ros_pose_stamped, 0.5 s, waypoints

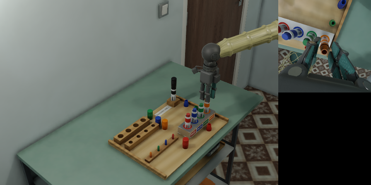R 695 -281 146, 0 0 -100, -5 -100 0, 32. Camera 42 979 1105, 54 -63 -56, -77 -64 -3
pose: {position: {x: 0.6947, y: -0.2814, z: 0.1462}, orientation: {x: -1.000, y: 0.026, z: 0.002, w: 0.001}}
gripper: {position: 0.0318}

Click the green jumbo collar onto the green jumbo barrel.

pose: {position: {x: 0.6986, y: -0.2829, z: 0.1718}, orientation: {x: -1.000, y: 0.023, z: 0.006, w: 0.000}}
